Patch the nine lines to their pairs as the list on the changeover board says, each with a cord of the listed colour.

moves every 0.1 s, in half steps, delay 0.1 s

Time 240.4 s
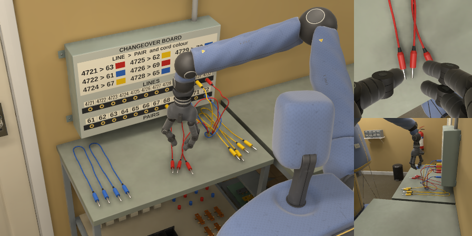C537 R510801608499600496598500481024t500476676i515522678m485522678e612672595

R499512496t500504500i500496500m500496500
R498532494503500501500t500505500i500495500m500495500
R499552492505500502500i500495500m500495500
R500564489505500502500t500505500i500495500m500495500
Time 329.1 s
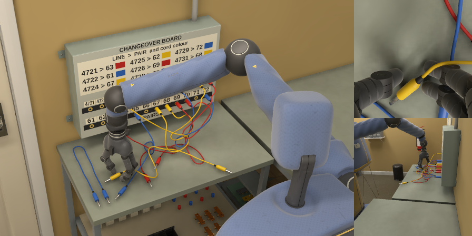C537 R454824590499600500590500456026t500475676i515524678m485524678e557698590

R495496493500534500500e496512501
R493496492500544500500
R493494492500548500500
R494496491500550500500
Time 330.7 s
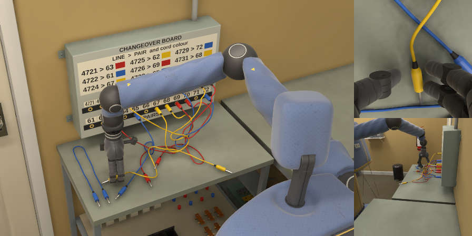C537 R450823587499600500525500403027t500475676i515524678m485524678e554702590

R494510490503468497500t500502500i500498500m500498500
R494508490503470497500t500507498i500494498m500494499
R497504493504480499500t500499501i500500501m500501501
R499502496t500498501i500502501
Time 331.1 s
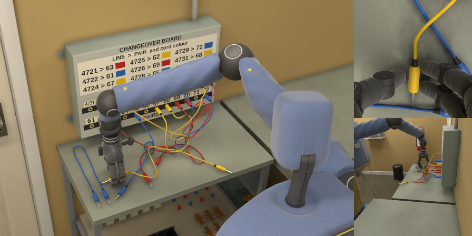C537 R449825585501600502546502411016t500480675i515519677m485519677e551700588

Rm500504502
Rt500502501i500498501m500500502
Ri500497501m500498502
Rt500504500
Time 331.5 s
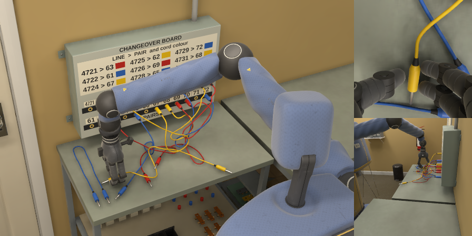C537 R449825585501600503547502412017t500479676i515519678m485519677e551700588

Rt500505500i500495500m500496501
Rt500505500i500495500m500495500
Rt500499500i500499500
Rt500503498i500497498m500498499
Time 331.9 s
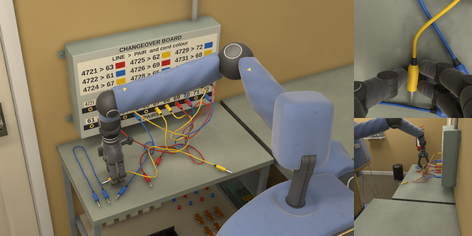C537 R449825585501600502547502412011t500482677i515516679m485516678e551700588

Rt500510496i500492497m500494498
Rt500517493i500488495m500490496
Rt500518493i500487495m500488496
hold
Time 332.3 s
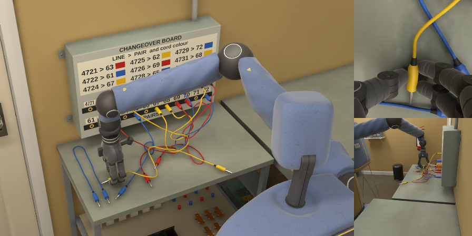C537 R449825585501600502547502412009t500484676i515515678m485515677e551700588

Ri500486495
hold
hold
R501488497500502500500
R500472500500506500500
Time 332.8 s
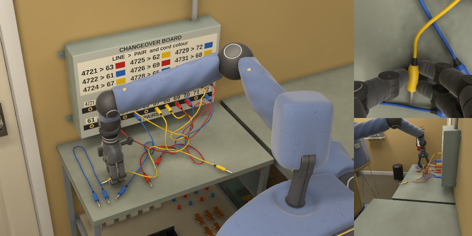C537 R449825585501600502547502412009t500484676i515515678m485515677e551700588

R500444504499518503500
R501424508498530505500e520470503
R502424516496544506500e528472506
R500434522497554508500e527470504
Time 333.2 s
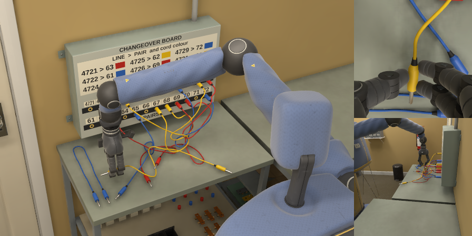C537 R449812587498600501531502405009t500484676i515515678m485515678e557693589

R500448526497560510500e531476507
R498454527500560511500e530490512
R498464529501560508500
R498468529500560506500e514506509
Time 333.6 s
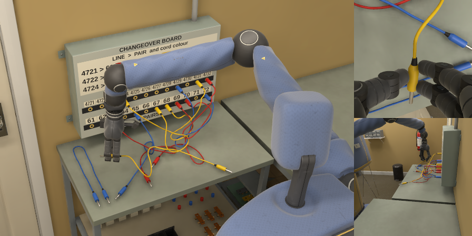C537 R449801593491600502486501401009t500484676i515515678m485515678e564690591

R497474529500560504500e502486495
R493478531501560504500e492484490
R491482532503560501500e481498490
R489488537503562501500e474490482
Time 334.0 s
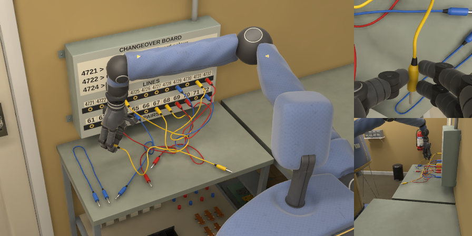C537 R448796601490599507442500418009t500484676i515515678m485515678e563687590

R482494548500560500500e461498479
R476496559500554500500e454516482
R475502551502536499500
R479504539503518501500
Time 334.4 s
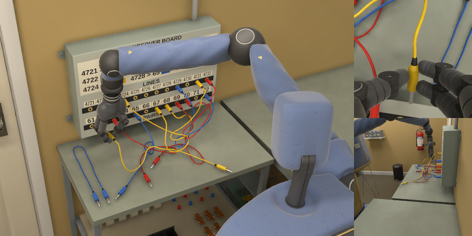C537 R444795612494599509414500449009t500484676i515515678m485515678e555688586

R488500518503508501500
hold
hold
hold
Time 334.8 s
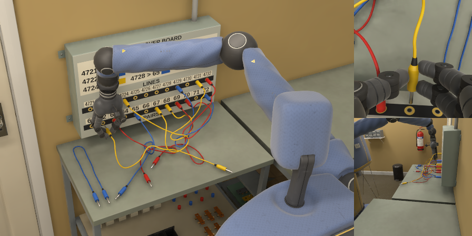C537 R442796616494599511411500454009t500484676i515515678m485515678e553689585

R499498498
R498498501
R494498507500498500500
R493500514
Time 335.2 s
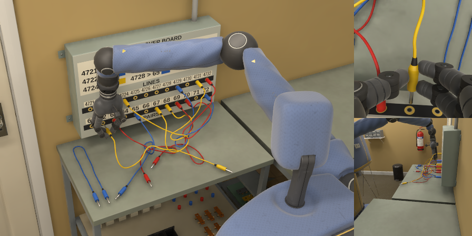C537 R442796617494599511411500454009t500484676i515515678m485515678e552689585

R491500514
R490498513
R492498512
R493498514
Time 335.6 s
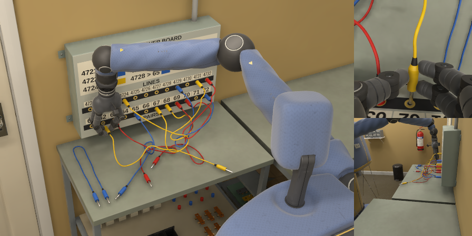C537 R440796621494599510412500453008t500484676i515515678m485514678e550691584

R492498512
R492498512
R495498509
hold
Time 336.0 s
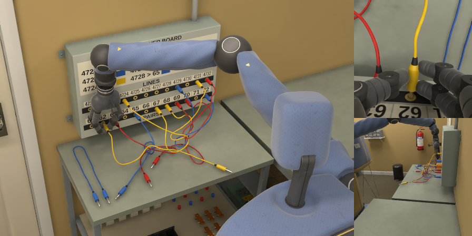C537 R439796624494599510412500453009t500484676i515515678m485515678e548692583

hold
hold
hold
hold
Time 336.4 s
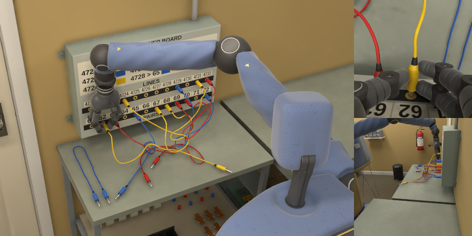C537 R439796624494599511412500453009t500484676i515515678m485515678e548692583

R500500496502496499500t500508497i500493498m500494498
R503502492503490501500t500501500i500499500m500499500
R504504490501488502500t500499500i500501500m500502500
R506504487500490500500t500497500i500503500m500503500
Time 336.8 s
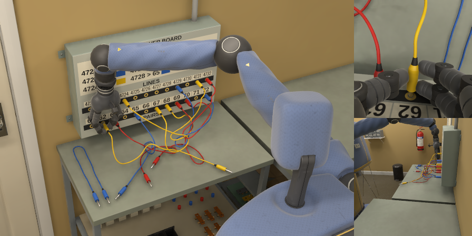C537 R439797623493599511414500449010t500483677i515516679m485515678e550691584

Rm500503500
R500498494500498500500
Rt500504500i500494499m500496500
Rt500505500
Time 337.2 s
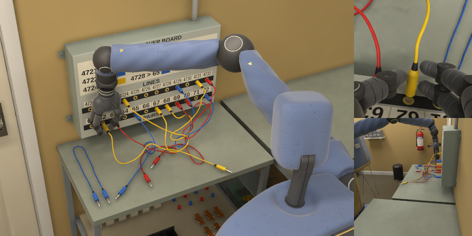C537 R440797622493599511416500446016t500480677i515519679m485518678e550691584

Rt500501500
Rt500501500i500499500m500499500
Rt500516493i500489495m500489495
Rt500530484i500479490m500479490
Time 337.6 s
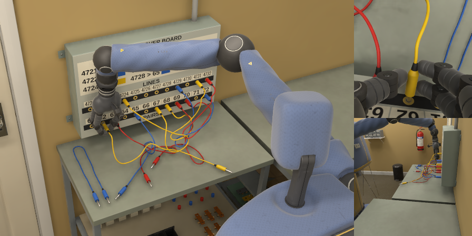C537 R440797622493599511416500446011t500482677i515514678m485515678e550691584

Rt500539476i500470484m500471484
Rm500471485
R499498498
R496496501t500536478
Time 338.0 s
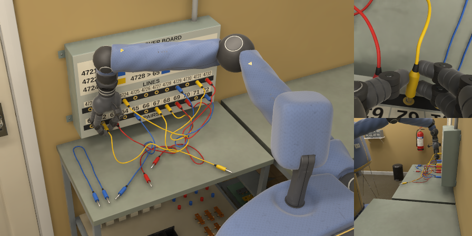C537 R440797622493599511416500446006t500485675i515513677m485514677e551691584

R495494509
R491496514
R488496518
R487496520
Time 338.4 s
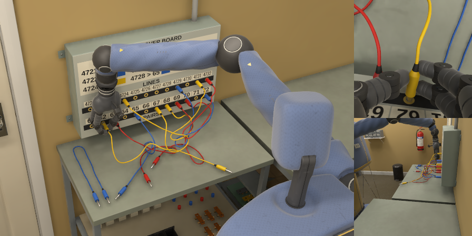C537 R439797623493599510416500446006t500485675i515513677m485514677e549692583

R487496520
R491494514
hold
hold
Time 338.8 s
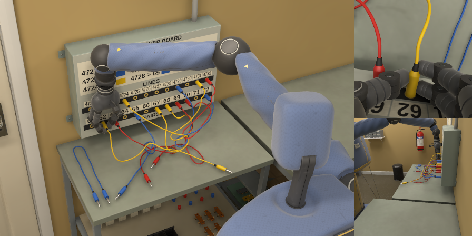C537 R438797625493599510416500446006t500485675i515513677m485514677e547693583

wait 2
R495494504
R497494499t500530483i500477489m500477489
Rt500512494i500492496m500491496
Rt500496500i500505500m500504500
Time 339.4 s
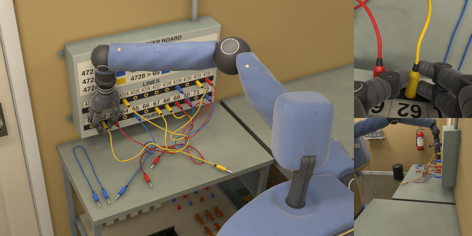C537 R438797625493599511416500446006t500485675i515513677m485514677e548692583

Rt500492501i500508501m500507501
Rt500492501i500508501m500507501
Rt500494501
R500494496t500499500i500502500m500502500
